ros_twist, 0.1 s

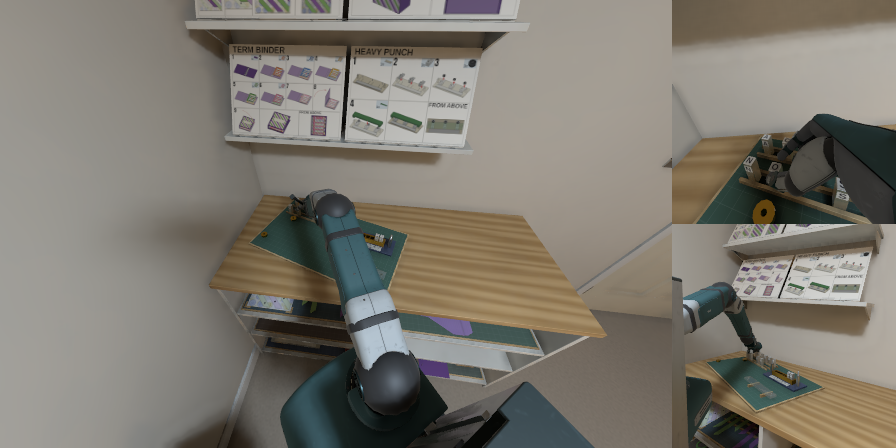R 850 -137 70, 60 40 -69, 56 -83 0, 11, tips 15 29 125, 16 65 126, 6 44 75. Base. Head -30 44. Camera 12 132 770, 63 -36 -69, -50 -87 0

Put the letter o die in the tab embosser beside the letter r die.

twist: {linear: {x: 0.011, y: 0.006, z: -0.027}, angular: {x: 0.00, y: 0.00, z: 0.00}}
gripper: {position: 0.004}
thumb: {thumb_x: 0.001, thumb_y: 0.017, thumb_z: 0.000}
index: {index_x: 0.000, index_y: -0.027, index_z: 0.001}
middle: {middle_x: 0.000, middle_y: 0.000, middle_z: 0.000}
cmd_vel: {linear: {x: 0.000, y: 0.000}, angular: {z: 0.00}}
head: {pan: 0.00, tilt: 0.00}
